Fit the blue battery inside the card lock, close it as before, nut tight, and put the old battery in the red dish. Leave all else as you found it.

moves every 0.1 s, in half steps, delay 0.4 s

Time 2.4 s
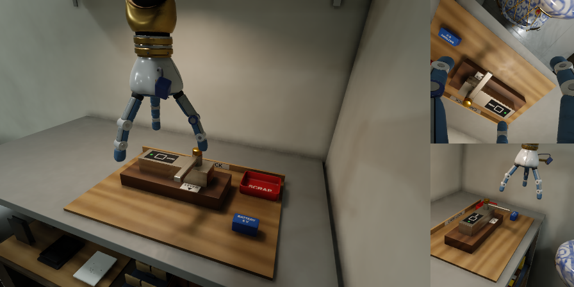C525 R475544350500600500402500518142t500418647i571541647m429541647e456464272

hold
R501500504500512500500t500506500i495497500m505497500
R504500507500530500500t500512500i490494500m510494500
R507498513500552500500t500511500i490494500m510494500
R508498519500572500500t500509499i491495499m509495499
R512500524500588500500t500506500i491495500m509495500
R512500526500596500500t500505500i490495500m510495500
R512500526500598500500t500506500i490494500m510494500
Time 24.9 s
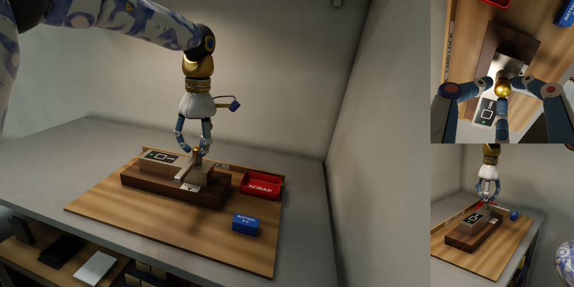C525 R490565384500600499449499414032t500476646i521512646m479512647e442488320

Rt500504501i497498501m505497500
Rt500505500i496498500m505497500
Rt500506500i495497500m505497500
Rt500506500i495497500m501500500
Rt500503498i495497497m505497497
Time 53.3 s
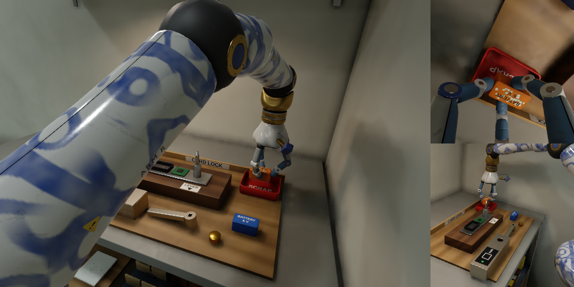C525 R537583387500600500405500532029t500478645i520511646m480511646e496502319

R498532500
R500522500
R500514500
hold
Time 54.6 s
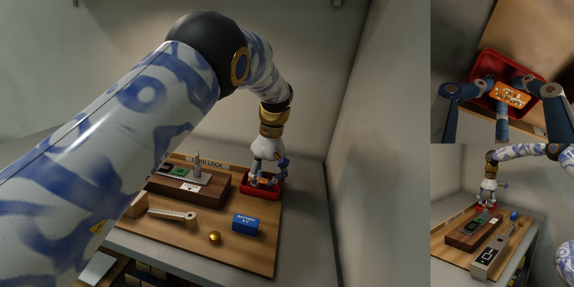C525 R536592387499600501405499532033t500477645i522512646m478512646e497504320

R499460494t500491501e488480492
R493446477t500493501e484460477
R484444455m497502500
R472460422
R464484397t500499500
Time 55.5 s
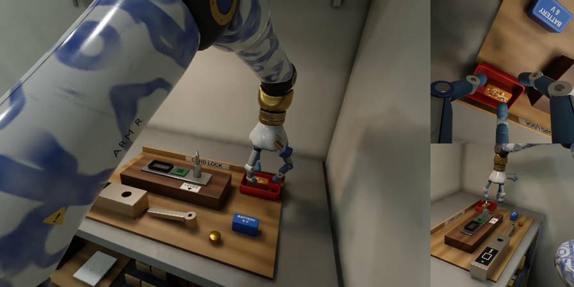C525 R531579371500600502405499532053t500466647i530517647m470517647e490486307

R486522458
R493518477
R496510491
hold
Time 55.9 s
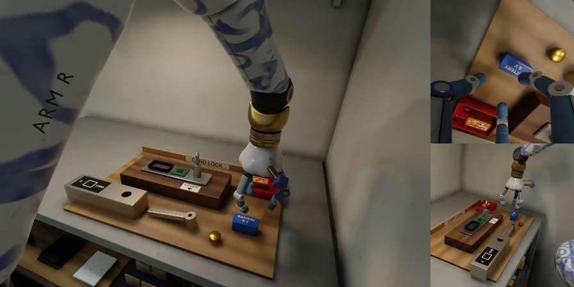C525 R524584352500600501405500532054t500465647i530517647m470517647e484476296

hold
hold
R502516500t500505500i496498500m504498500
R502530498
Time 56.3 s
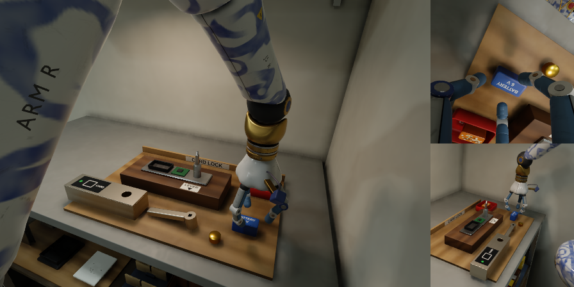C525 R523586348500600500405500532054t500465647i530517647m470517647e484476295

R502530498t500505500i496498500m504498500
R500520500t500505500i496498500m504498500
R500510500t500505500i496498500m504498500
Rt500505500i496498500m504497500
Rt500505500i496498500m504497500
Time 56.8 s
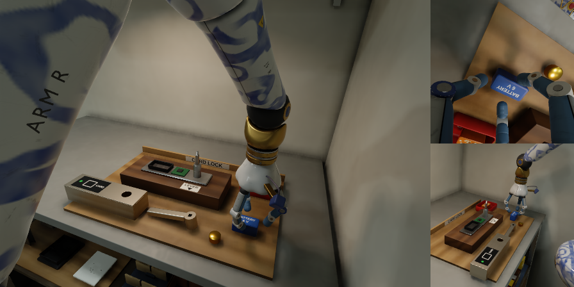C525 R523591348499600500405500532046t500470647i527515647m473516647e486478297

Rt500505500i496498500m504497500
Rt500505500i496497500m504498500
Rt500501499i498499499m502499499
Rt500504498i493496497m507497497
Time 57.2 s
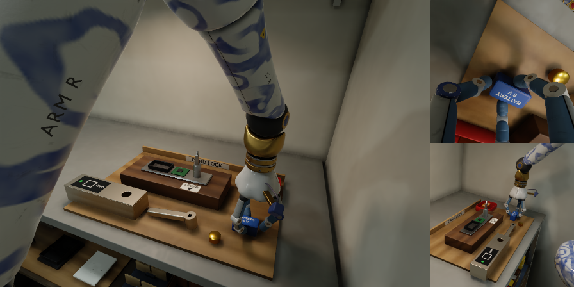C525 R523593348500600500405500532036t500476647i523513647m477513647e486478297

Rt500508496i488494494m512494494
Rt500510495i486493493m514492493
Rt500509496
R500496500
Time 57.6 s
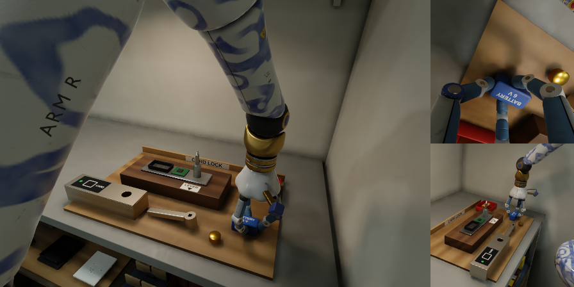C525 R523593348500600500405500532030t500479646i521512647m479512647e486478297

R500480500
R498462502m514494494
R488438509
R472418521
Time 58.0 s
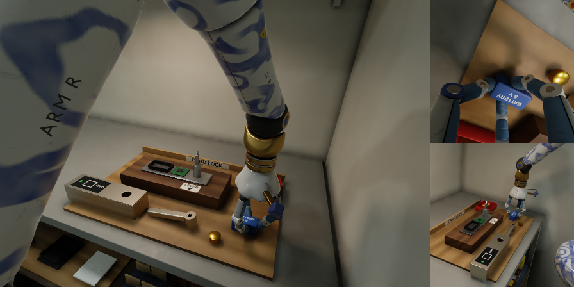C525 R523592348500600500405500532027t500481645i520511646m480510646e486478297

R447412539500502500500
R427416556
R413426567
R407438570
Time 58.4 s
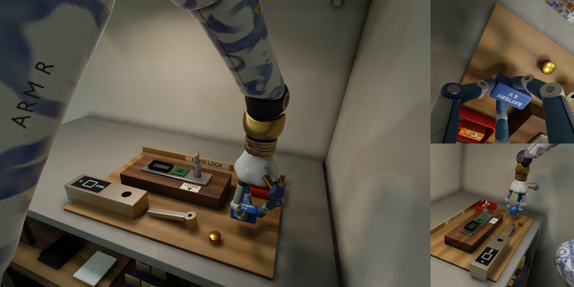C525 R520580350500600500405500532027t500481645i520511646m480511646e481474293

R404448573
R402460576i486495494
R399476578
R399494578
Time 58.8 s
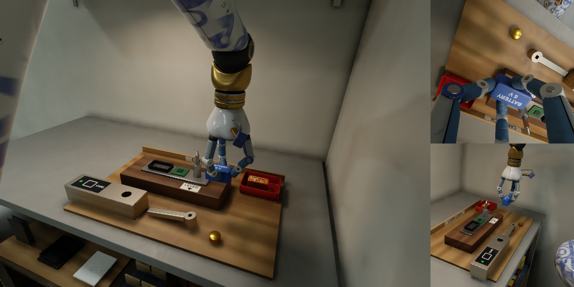C525 R499562366500600500406500533027t500481645i520511646m480511646e473472294

R404522573502500502500
R416548564
R442566544
R468570524
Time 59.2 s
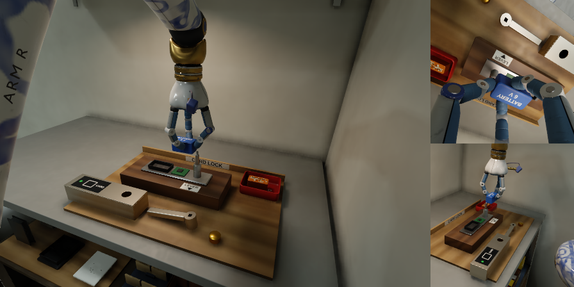C525 R479558381500600499406500533027t500481645i520511646m480511646e468475303

R488556509t500507497m515495493
R498538502
R502518500
R502504500
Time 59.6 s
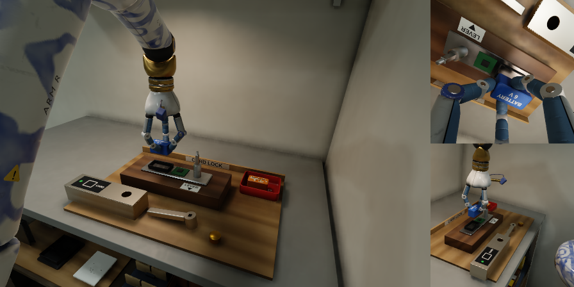C525 R466571391500600500406500533027t500481645i520511646m480511646e465482314

hold
hold
hold
R500500500504502499500
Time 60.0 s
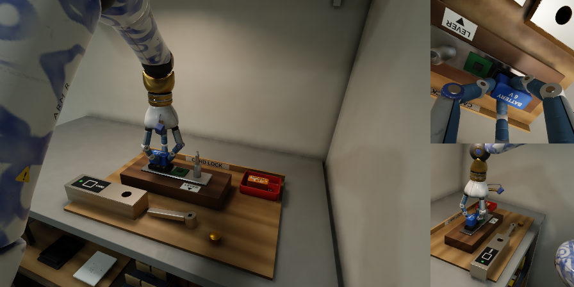C525 R465576392500600500406500533027t500481645i520511646m480511646e465483316

R502504502505504497500
R502506500
R500508500
R500510500
R500510500
R500508500
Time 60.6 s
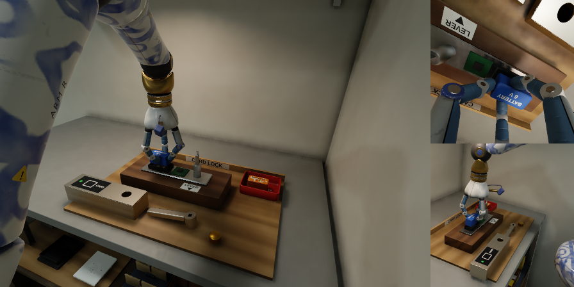C525 R466577392501600503406500535027t500481645i520511646m480511646e465483315

R500508500
R500510500t500507498i484496494
R500510500
hold
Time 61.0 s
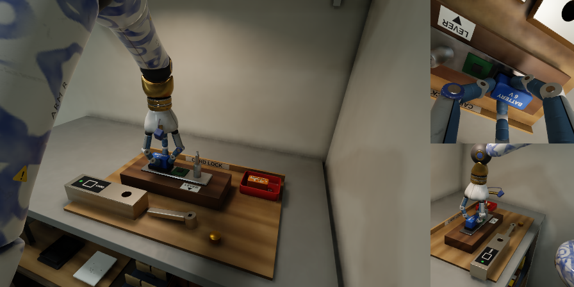C525 R466579392501600503406500535027t500481645i520511646m481511646e465483316

R500498500
hold
R500500500
hold
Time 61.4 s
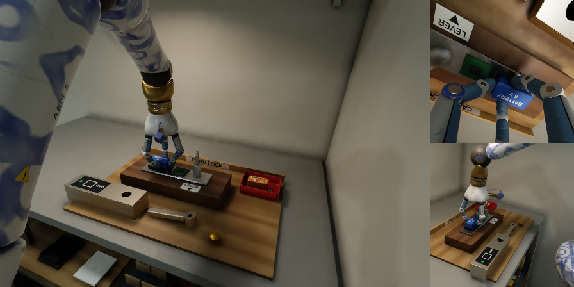C525 R466581392501600503406500535027t500481646i520511646m481511646e465484316

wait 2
Rt500505498i487496495m512495495
R500502500t500502499i494499498m505498498
Rt500499500i500501500m499500500
Rt500499500i501501500m499501500
R500500500t500498500i502501500m499501500
R500496500t500498500m499501500
R500480500t500495500i504503500m497502500
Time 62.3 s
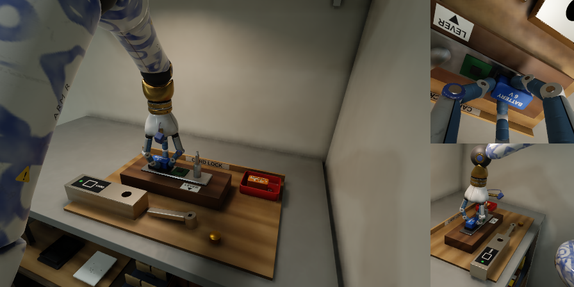C525 R466581392501600503406500535028t500480646i521511646m480512646e465484316

R497464497500504500500t500488500i509506500m491505500
R485462489500522502500t500484500i513508500m487508500
R471468482500540502500t500482500i515509500m484509500
R457478475498558502500t500482500i516509500m484509500
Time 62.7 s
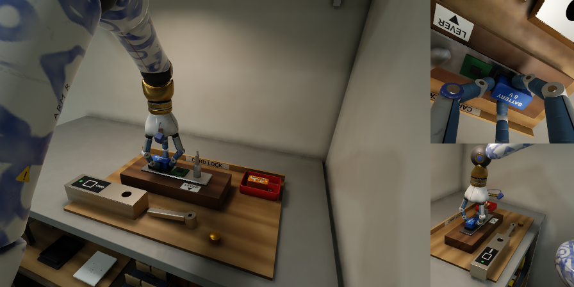C525 R466580392501600503406500535033t500478646i523512646m478513646e465483315

R447490467498574502500t500482500i516509500m484509500
R443500464498578502500t500482500i516510500m484510500
R441504464498580502500t500482500i516510500m484510500
R443512466498580502500t500483500i515509500m485509500
